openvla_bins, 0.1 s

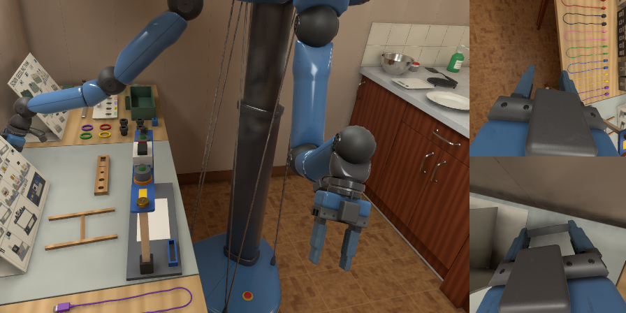R -830 24 1283, -46 87 17, -62 -45 64, 79. L 180 195 675, -23 97 -6, -97 -23 -11, 51. Base. Camera 813, 8 -85 -52

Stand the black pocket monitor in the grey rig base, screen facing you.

129 119 124 128 128 128 188 128 128 128 128 128 128 140 128 128 128
